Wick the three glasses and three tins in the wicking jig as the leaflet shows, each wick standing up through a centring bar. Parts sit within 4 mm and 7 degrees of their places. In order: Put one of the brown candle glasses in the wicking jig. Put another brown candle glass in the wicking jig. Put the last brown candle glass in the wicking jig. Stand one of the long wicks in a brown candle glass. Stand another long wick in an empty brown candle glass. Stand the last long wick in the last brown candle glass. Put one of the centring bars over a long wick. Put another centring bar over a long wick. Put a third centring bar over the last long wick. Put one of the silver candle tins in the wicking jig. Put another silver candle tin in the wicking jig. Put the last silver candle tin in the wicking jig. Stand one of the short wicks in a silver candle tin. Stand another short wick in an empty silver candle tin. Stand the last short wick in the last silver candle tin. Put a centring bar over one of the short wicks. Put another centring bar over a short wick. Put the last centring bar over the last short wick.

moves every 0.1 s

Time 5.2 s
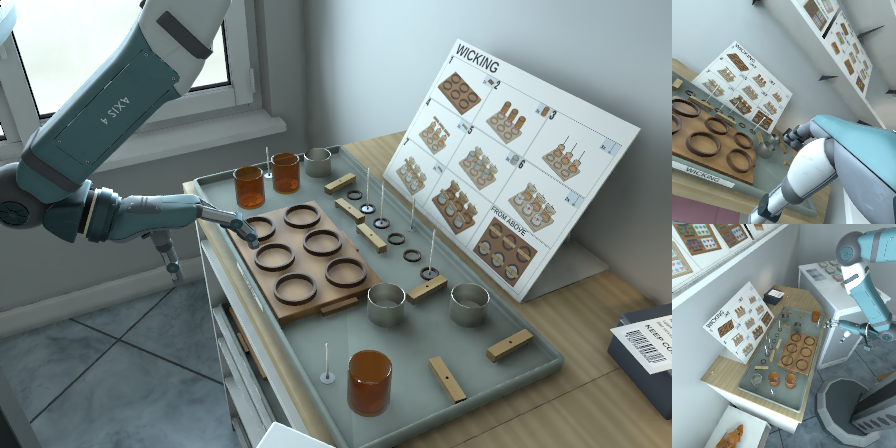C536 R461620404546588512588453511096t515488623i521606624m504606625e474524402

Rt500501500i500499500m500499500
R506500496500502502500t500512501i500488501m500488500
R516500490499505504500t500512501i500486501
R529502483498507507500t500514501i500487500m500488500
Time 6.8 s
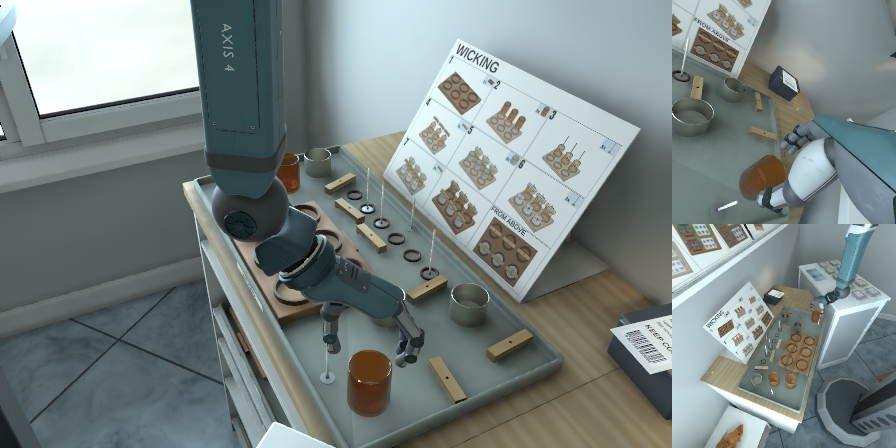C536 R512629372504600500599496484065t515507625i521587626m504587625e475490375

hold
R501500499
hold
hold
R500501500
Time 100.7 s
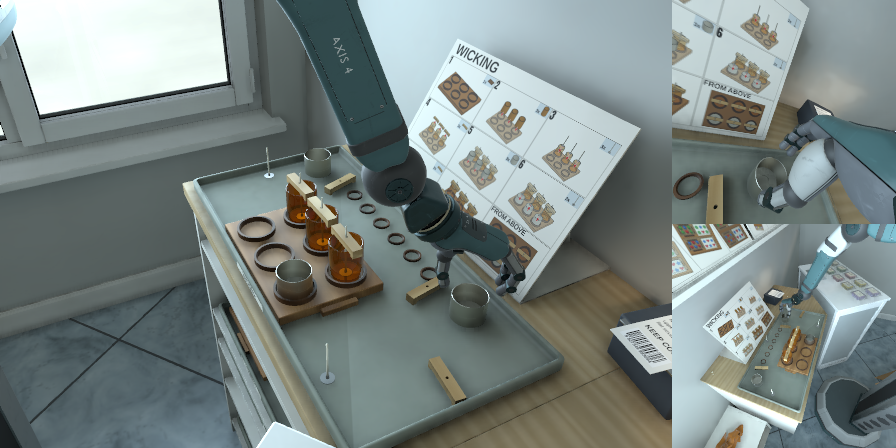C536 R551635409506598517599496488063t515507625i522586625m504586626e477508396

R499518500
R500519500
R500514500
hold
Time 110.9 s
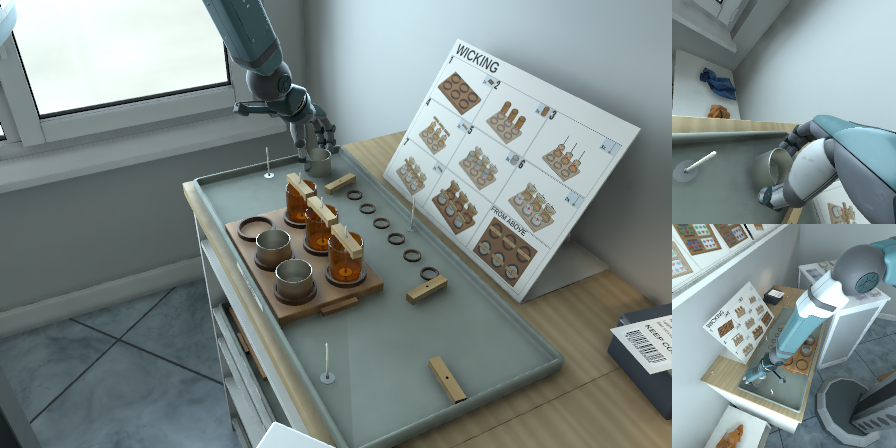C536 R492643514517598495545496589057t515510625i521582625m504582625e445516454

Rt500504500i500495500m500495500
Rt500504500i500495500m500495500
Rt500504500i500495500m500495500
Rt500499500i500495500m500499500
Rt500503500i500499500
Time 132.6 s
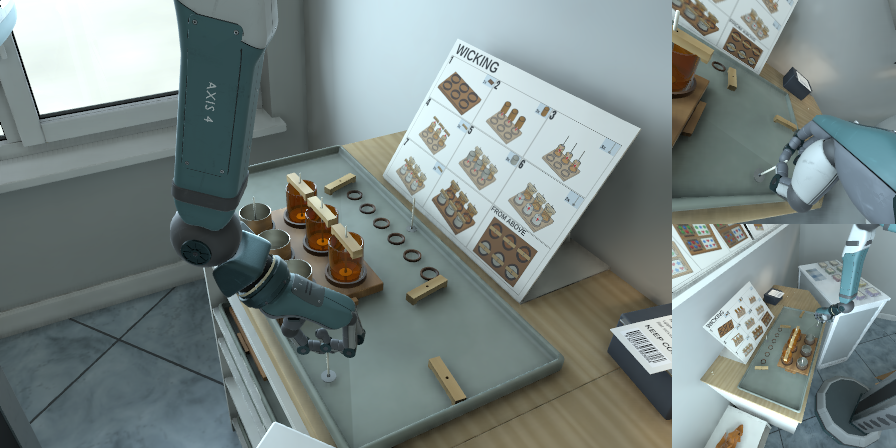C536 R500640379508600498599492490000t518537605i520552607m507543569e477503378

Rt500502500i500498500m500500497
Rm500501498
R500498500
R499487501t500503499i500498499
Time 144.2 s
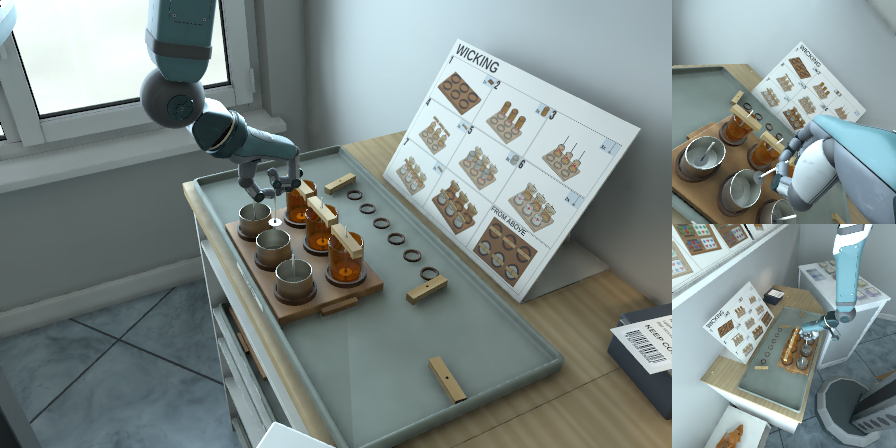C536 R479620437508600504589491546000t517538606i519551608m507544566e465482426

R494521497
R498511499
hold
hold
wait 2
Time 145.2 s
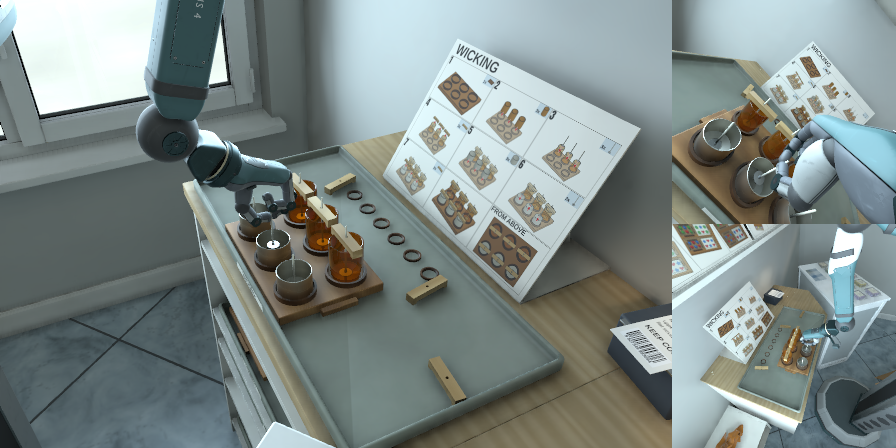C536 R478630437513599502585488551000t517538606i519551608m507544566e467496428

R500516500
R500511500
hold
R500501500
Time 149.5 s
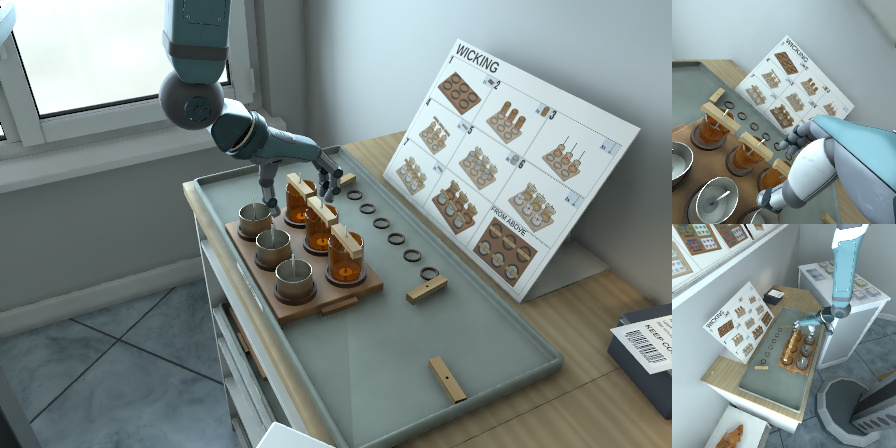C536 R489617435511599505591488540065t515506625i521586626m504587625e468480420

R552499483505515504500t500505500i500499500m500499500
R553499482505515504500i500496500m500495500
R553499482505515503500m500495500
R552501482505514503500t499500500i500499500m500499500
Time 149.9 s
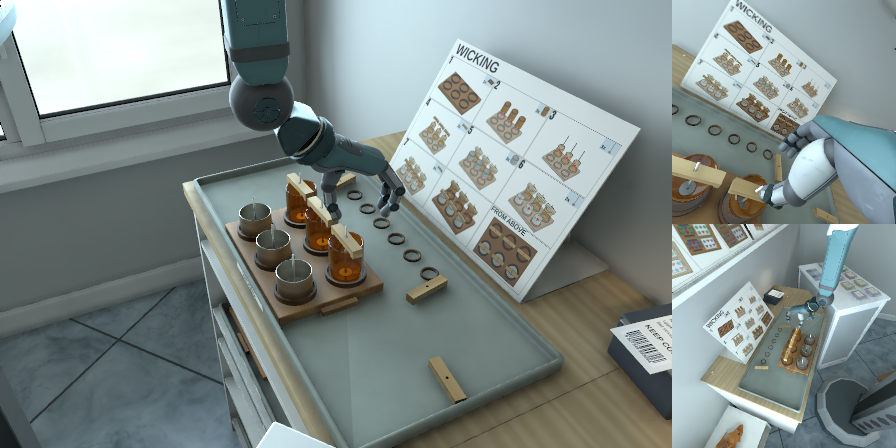C536 R514617427506599511599492515053t515513625i521580625m504581625e471480410

R551504482505513503500t500505500i500497500m500499500
R548511483505512503500t500502500i500499500m500498500
R538525486504509502500t500503500i500497500
R525538490503506501500t500499500i500501500
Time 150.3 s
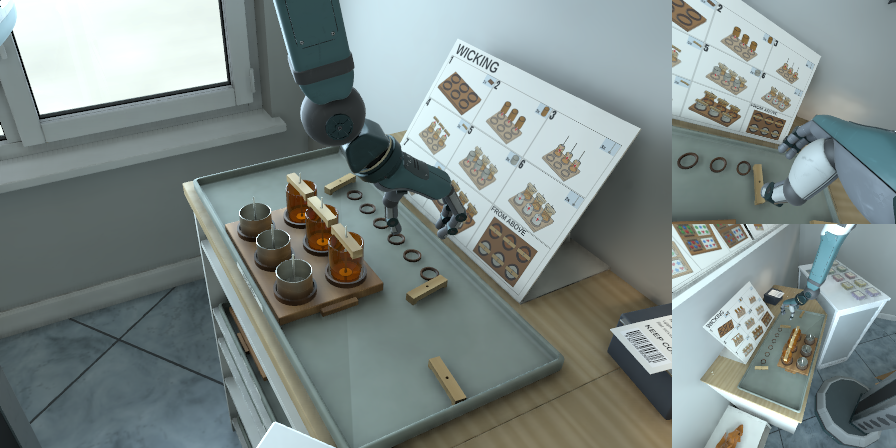C536 R533622422504598517600497498049t515515625i521578625m504579625e474489404

R513541494i500501500
R506537497501501499500t500499500i500501500
R501528498
R500519498500500499500
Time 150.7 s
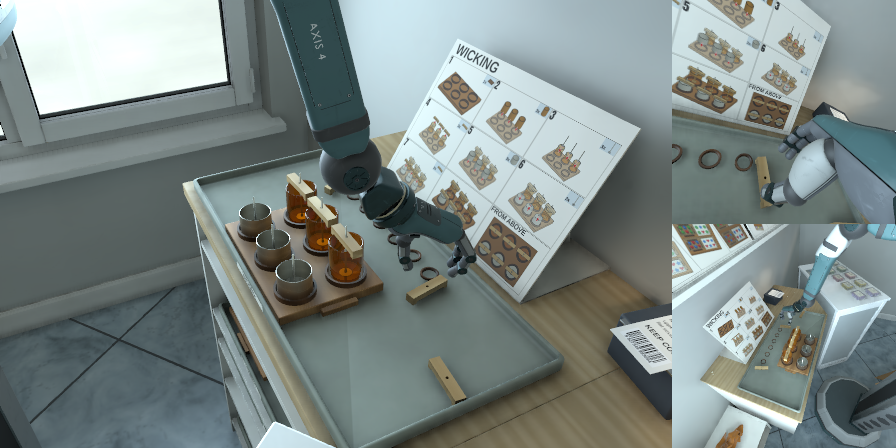C536 R537638420504598519600497494050t515514625i521579625m504579625e476505403

R500509499
hold
hold
hold
hold
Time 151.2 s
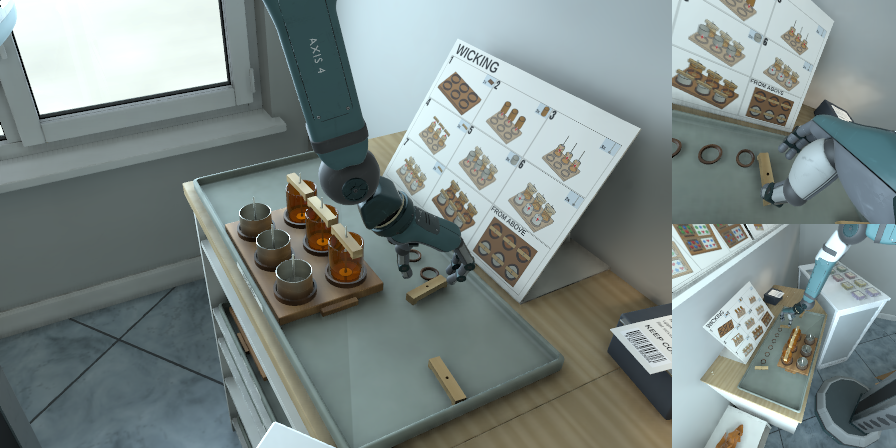C536 R537640420505598518600496494050t515514625i521579625m504579625e476507403

R500509500499498500500t500499500i500501500m500502500
R500518501497497500500
R499519501i500501500
R499514500499499500500t500499500
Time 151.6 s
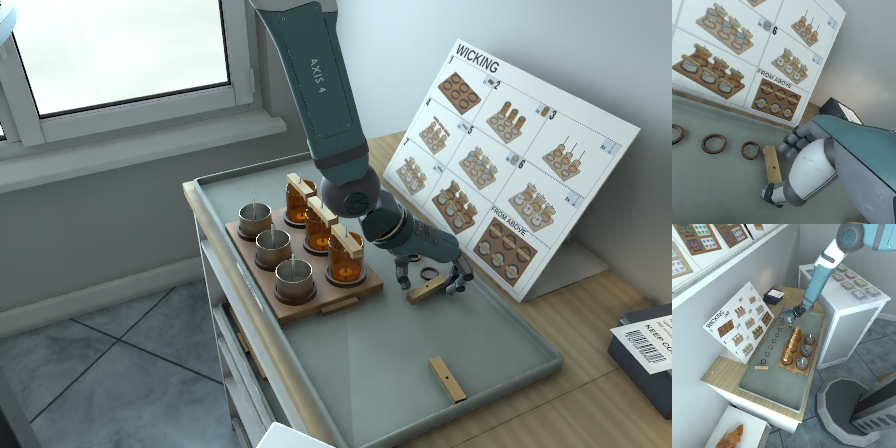C536 R537646420504599516600497497052t515514625i521580625m504581625e476513403

R500507500
R500502500
hold
hold
R500500498t500506500i500494500m500494500
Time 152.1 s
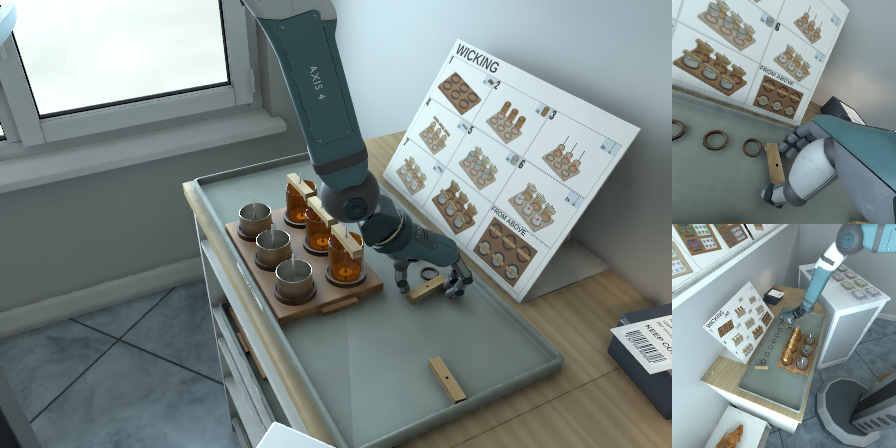C536 R537647420504599516600496498052t515513625i521580625m504580625e475515403

R501500497500501500500t500512500i500488500m500488500
R501500497t500512500i500488500m500488500
R500500497t500504500i500499500m500496500
R500500497t501506499i500496499m500498499
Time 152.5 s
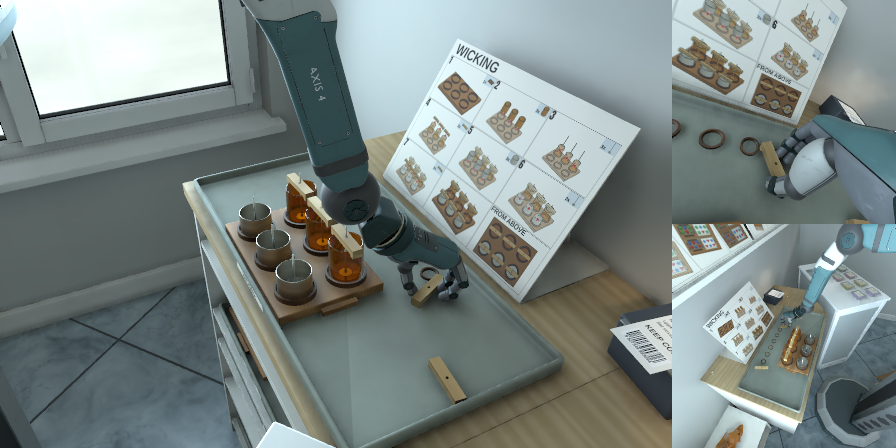C536 R537648419504599516600496497030t515524625i521569626m504569626e476515403

Rt500504500i500496500m500496500
R500500498t500504499i500496499m500498499
R500500498500501500500t500509498i500494499m500496499
Rt501514496i499491498m500496499
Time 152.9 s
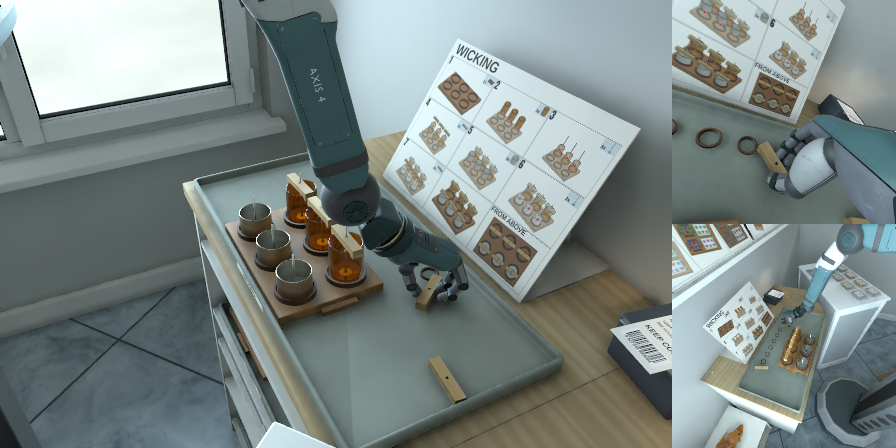C536 R537648418504599516600496496018t515532623i521564625m504565624e476515402

R500500499
Rt501509497i500493498m500496499
Rt500506498i500494498
Rt500503500i500495499m500497500
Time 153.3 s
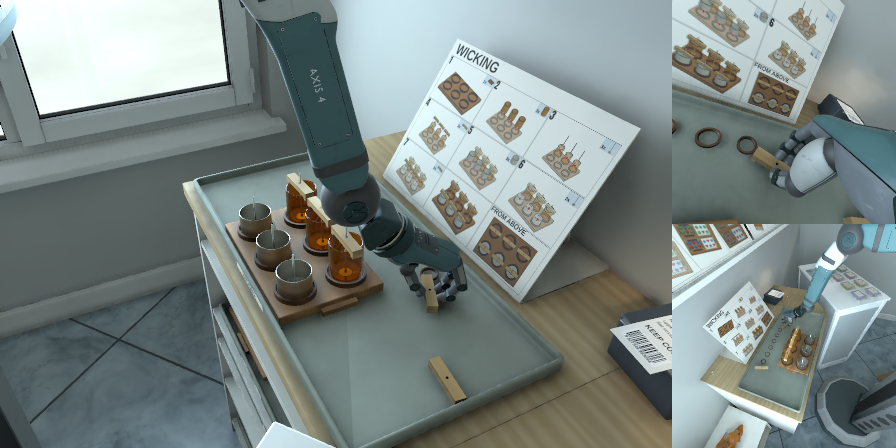C536 R537648418504599516600496496012t516535622i521562624m504563624e476515402

Rt500501500i500497500m500498500
Rt500499500i500499500m501500500
Rt500499500i500501500
hold
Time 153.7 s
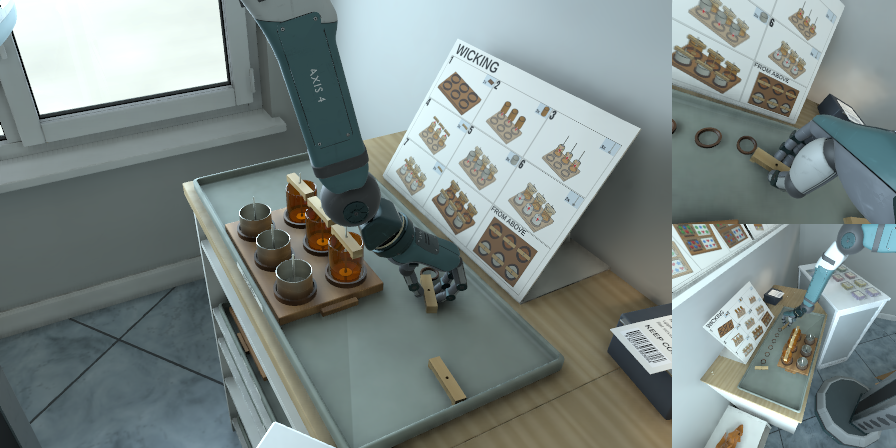C536 R537648418504599516600496496015t515533623i521562625m505563625e476515402

Rt501506499i500497499m500498500
Rt501511497i500493498m500496499
Ri500493498
R500497500t501510497i499492498m500495499
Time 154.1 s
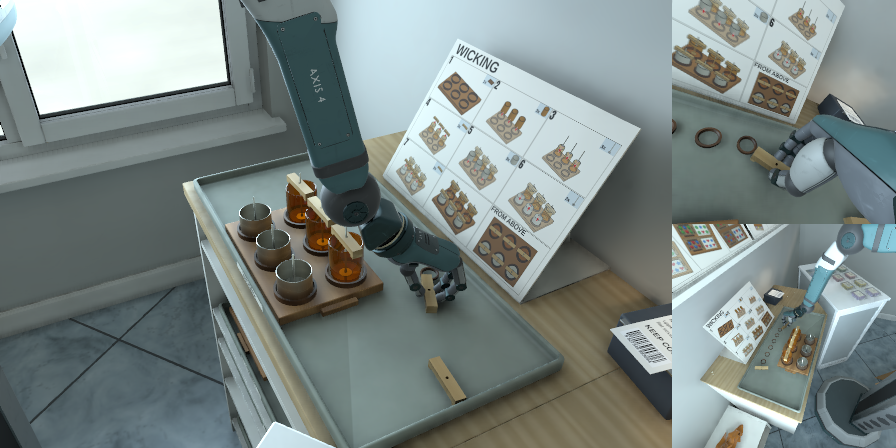C536 R537648418504599516600496496012t516535623i521561624m505562625e476515402

R500486500
R499473501t501511497i500492498
R495460503500499500500i500491497m500495498
R489451506
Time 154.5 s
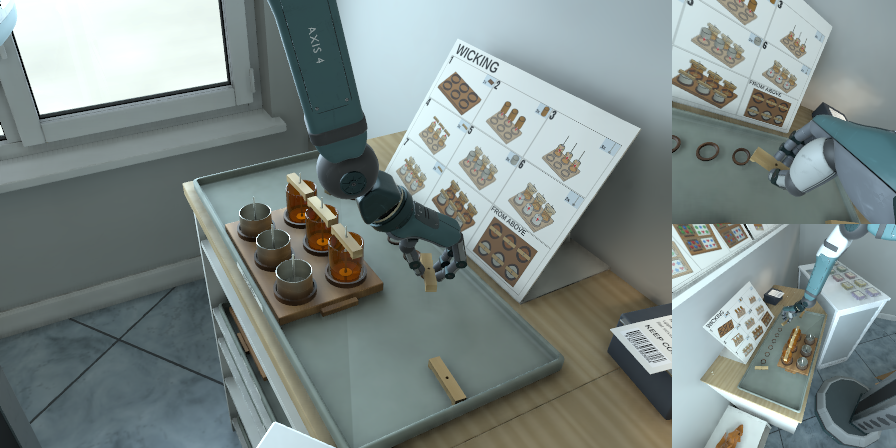C536 R536634419505599516600496497011t516534623i521560625m504561625e476504402

R480451511500497500500t501513496
R471457516500496501500
R463467522500494501500
R457477526500493501500
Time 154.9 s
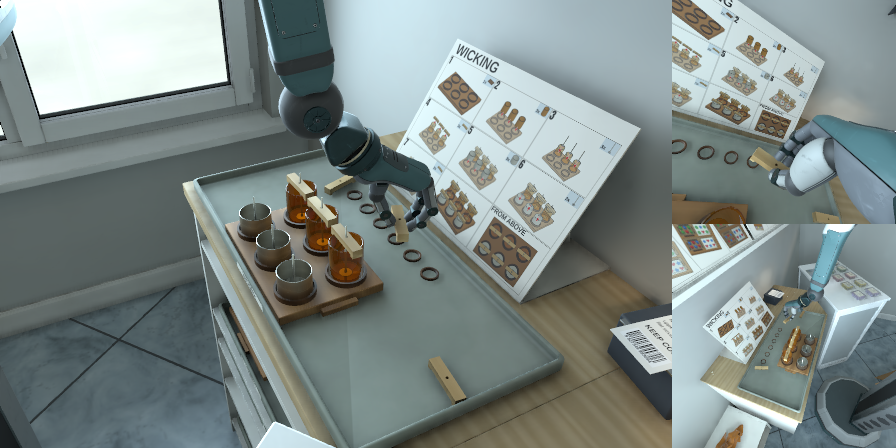C536 R523618426503599516600496504011t516534623i521560625m504561625e473484406

R453487528500492501500
R451494529500491501500
R450498530500490500500
R449500530500489500500
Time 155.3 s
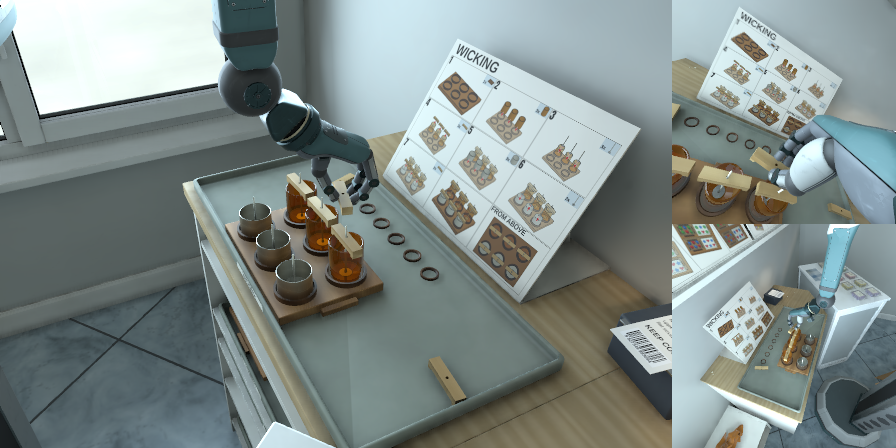C536 R502615437501599516598496517011t516534623i521560625m504561625e468477416

R449501530500489501500
R450502530500489501500
R451504529500488500500
R451508529500487500500
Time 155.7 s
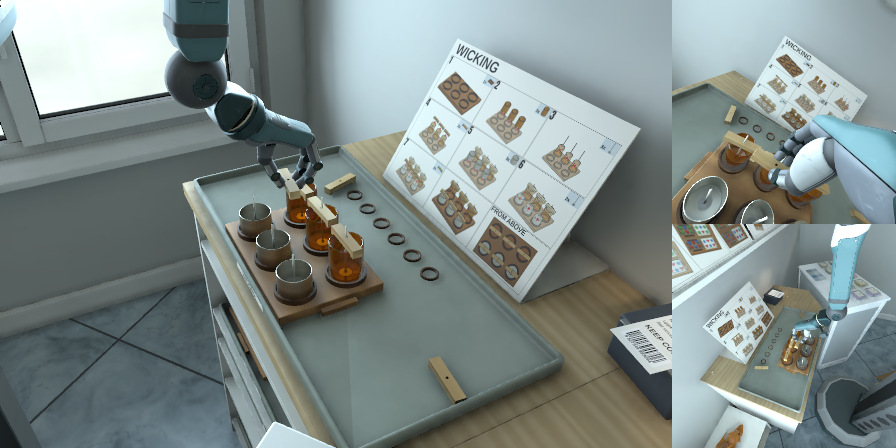C536 R481616449498599516594496534011t516534623i521560625m504561625e462477428

R457513526501489500500
R465517521501491501500
R477518514500494501500
R488516507500497500500
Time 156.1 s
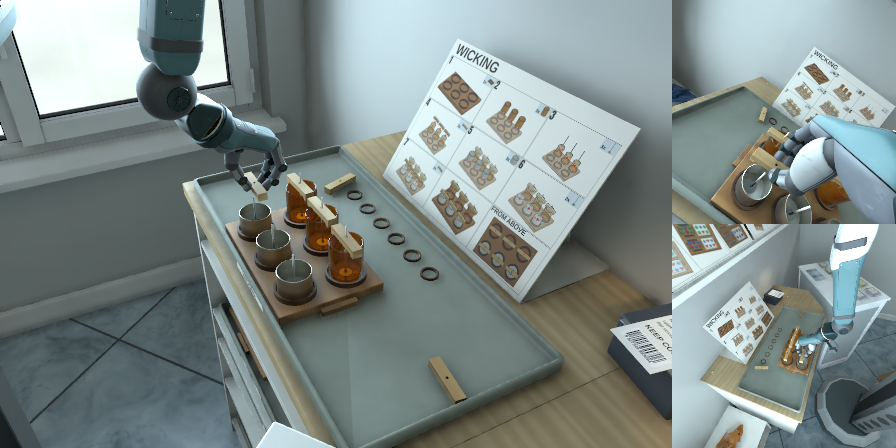C536 R469623456496599516589497545011t516534623i521560625m504561625e458485439

R496510503
hold
R499500501500500500500
hold
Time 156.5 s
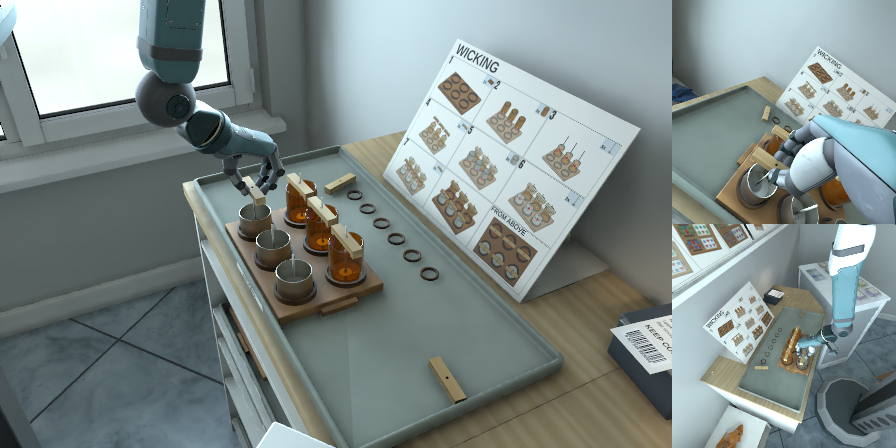C536 R468625456496599516589496545011t516534623i521560625m504561625e457488440

hold
hold
R500504499500501501500
R500509499
R500511499
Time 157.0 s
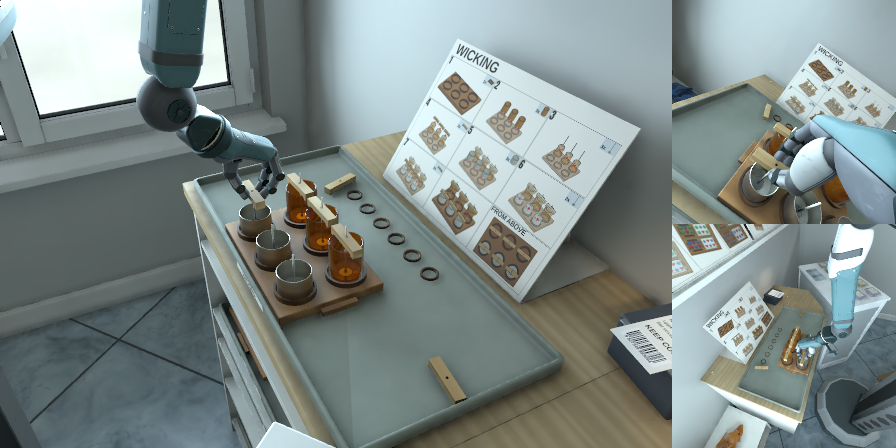C536 R468627456495599516589497545011t516534623i521560625m504561625e458489440

R501512499
R501513499
R500514499501501500500
R500511500
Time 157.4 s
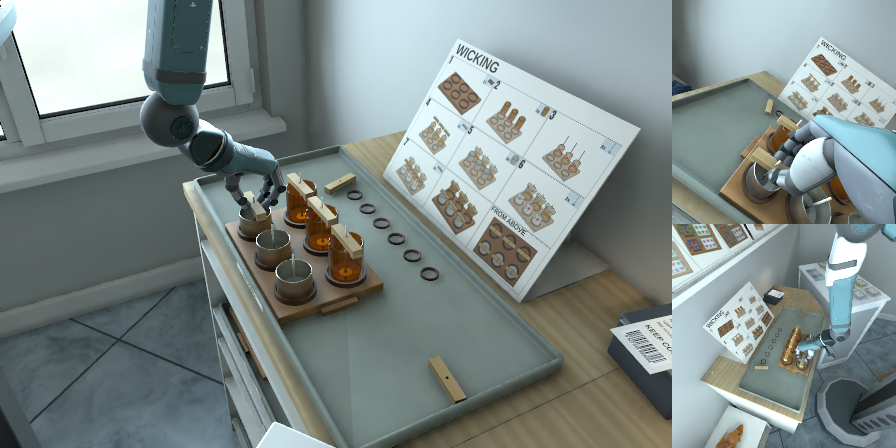C536 R468633456495598517590497544011t516534623i521560625m504561625e459495441

R500508500500500500500
hold
hold
hold
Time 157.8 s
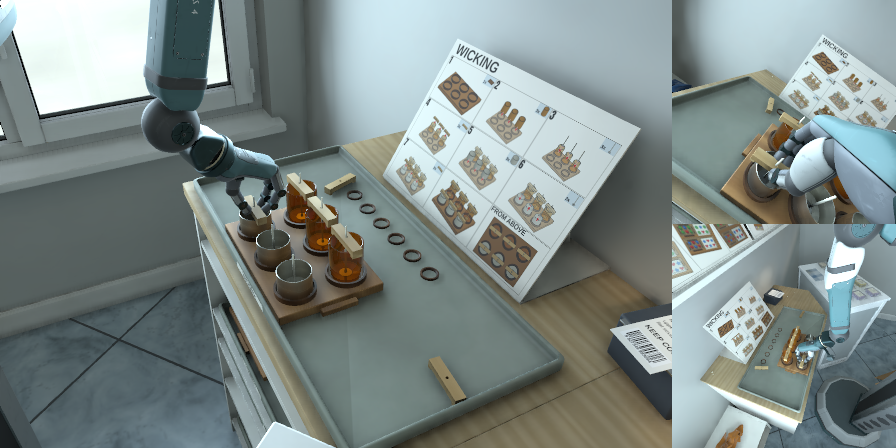C536 R468634456495599516590497544011t516534623i521560625m504561625e459497441

Rt500507498i500496499m500497499
Rt500501500i500499500m500499500
Rt500498500i500502500m500502500
Rt500498500i500502500m500502500
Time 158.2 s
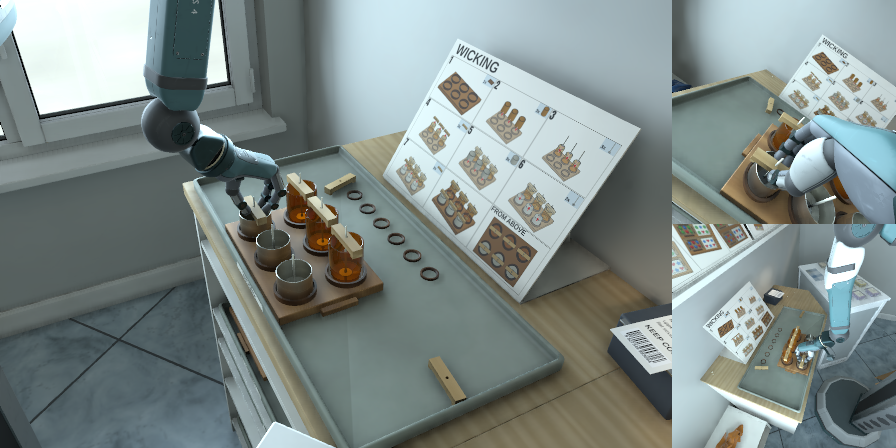C536 R468634456495599516590497544015t516532624i521562625m504562625e459497441

hold
Rm500501500
hold
R500499500
R501492499
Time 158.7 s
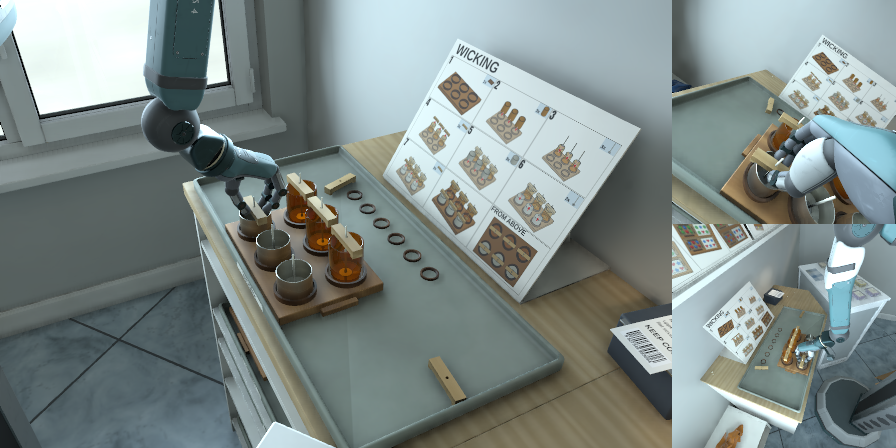C536 R468634456495599516590497544016t515532624i521563625m504564625e459497441

R501481498t500499500m500501500
R507472492499502499500t500498500i500501500
R517468481498505499500i500502500
R526471470497507499500t500498500
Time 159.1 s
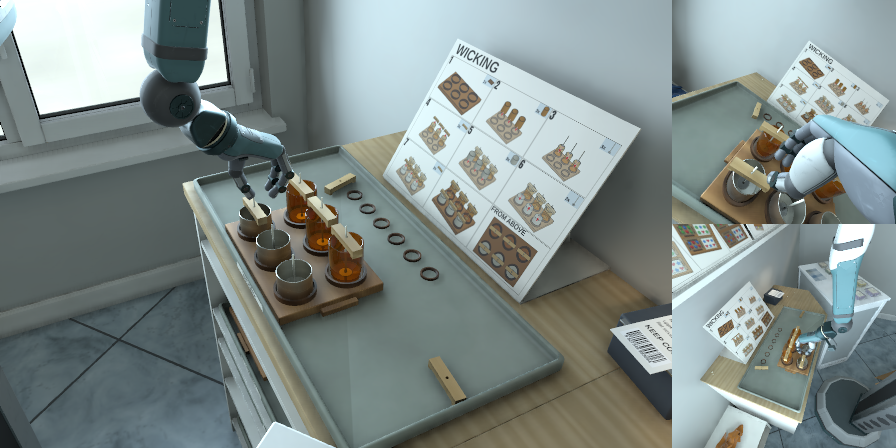C536 R473622450497599515592497540019t515530624i521564625m504564625e460486436

R532480463496508498500
R536489459496508498500
R537495458496509498500
R538498458496508498500
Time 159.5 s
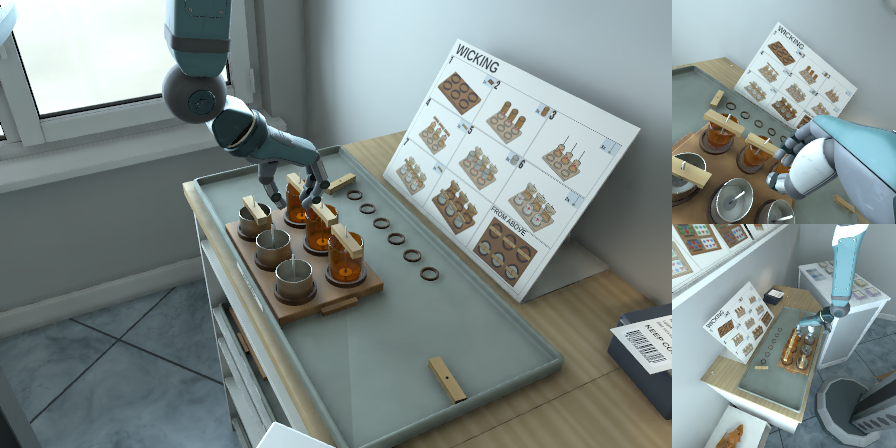C536 R488618434501600510596496528020t515529624i521565625m504564625e466479421

R538499457495508498500
R538500456495507498500
R538500456495507498500
R538500456495506499500
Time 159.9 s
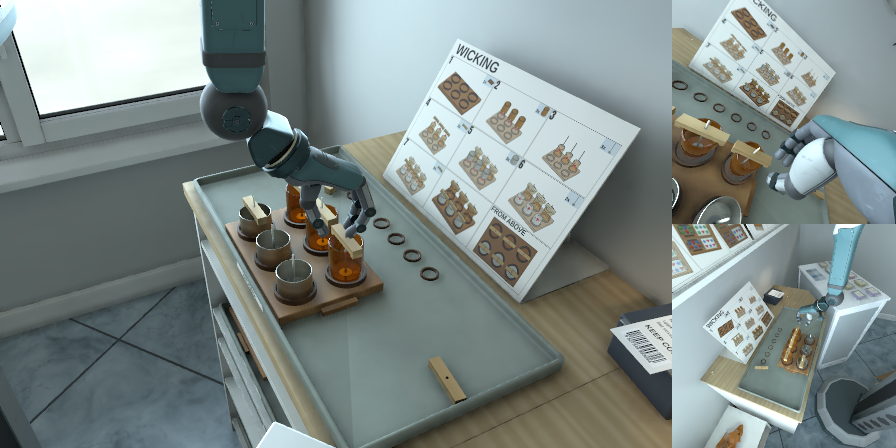C536 R504618416504600503598495518021t515529624i521565625m504564625e471479407

R538500456495505499500
R537500457495505499500
R537500457495505499500
R537503457495504500500
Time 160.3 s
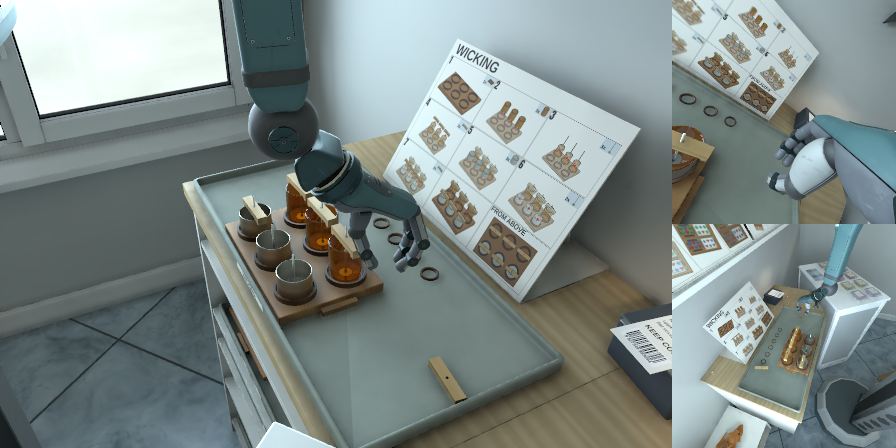C536 R521618398505600495599496512021t515529624i521565625m504564625e473480394

R537508457495503500500
R534517460495502499500
R531526464496502499500
R524533472497502500500
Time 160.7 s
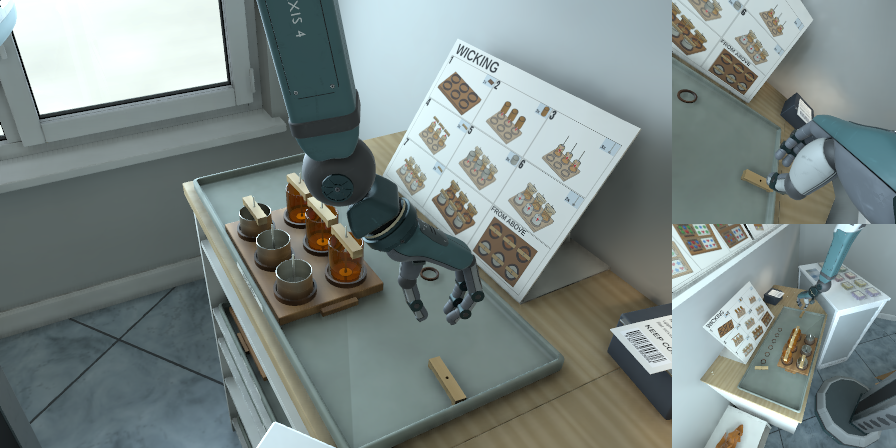C536 R535627382504599489600497509021t515529624i521565625m504564625e476489384

R516536481498501500500
R508533490
R502525496
R500515499
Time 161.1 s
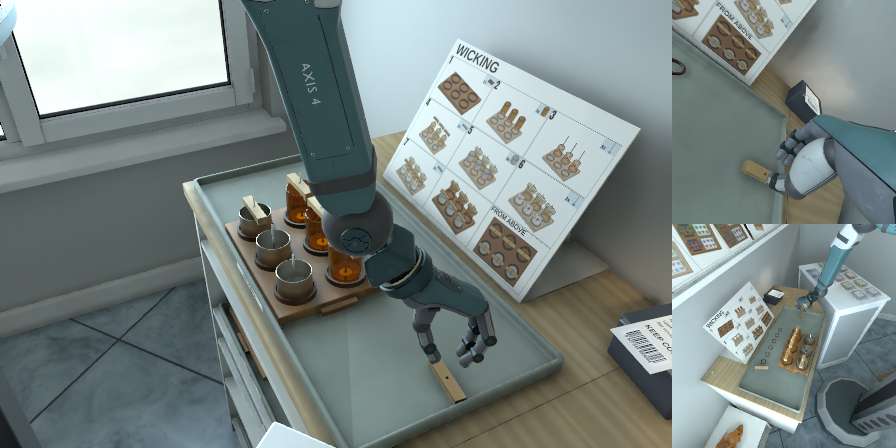C536 R538639378504599488600497508021t515529624i521565625m504564625e477504381

R500507500
R500502500
hold
hold
hold
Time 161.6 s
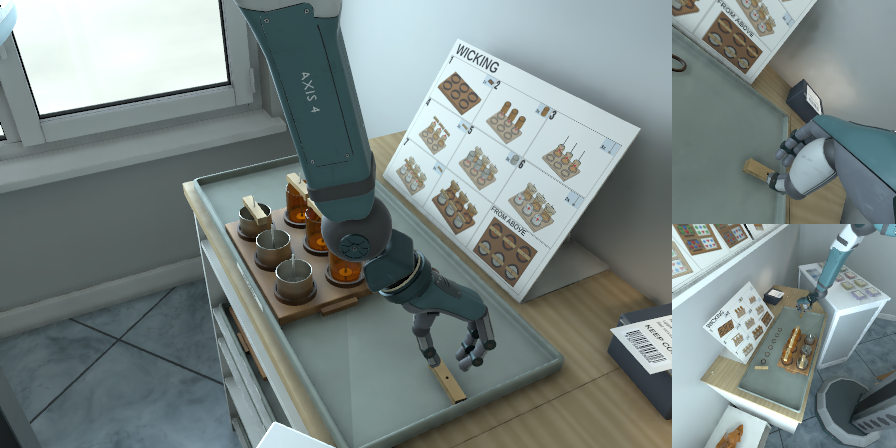C536 R538640378504599488600497508021t515529624i521565625m504564625e477506381

R500509500t500498500i500502500m500503500
R500518500
R500519500m500502500
R500514500
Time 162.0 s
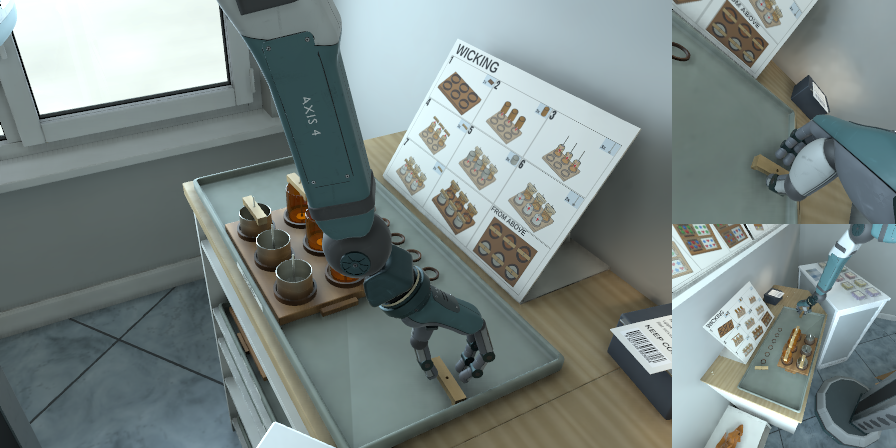C536 R538646378504599488600497508025t515527624i521567625m504567625e477511381

R499507500
Rt500499501
R500500500
hold
R500500501t500501500i500501500
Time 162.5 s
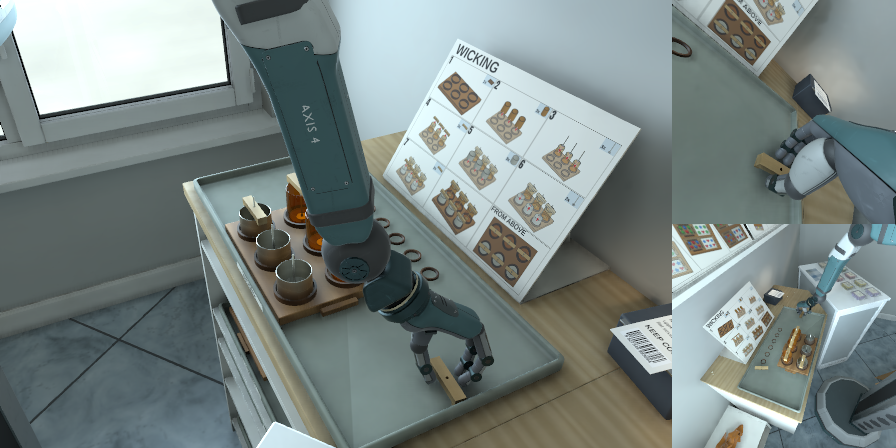C536 R538648379504599488600497508026t515526625i521567625m504567625e477513381

R499500504500499500500t501505499i500498500m500499500
R499500507500498500500t500502500m500498500
R499500506t500506499
Rt500499500i500501500m500501500
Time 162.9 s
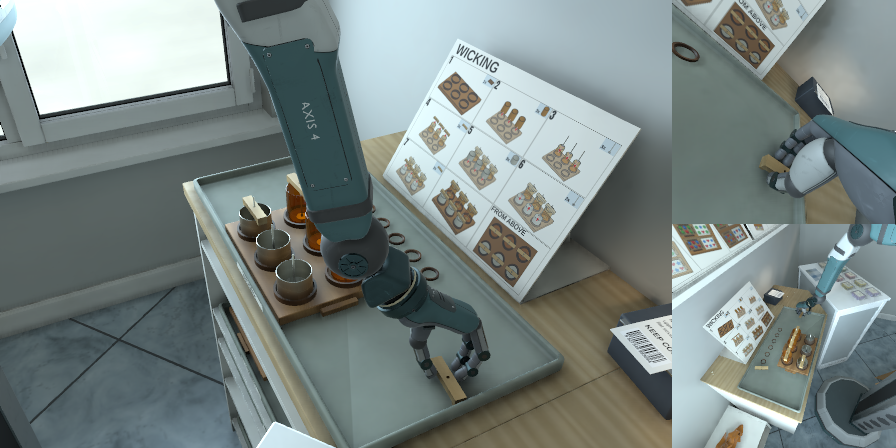C536 R538648381504599487599497510019t515531624i521565625m504565625e477513382

Rt500499500i500500501m500499500
Rm500499500
Rt500503500i500495500m500495500
Rt500504500i500493499m500495500
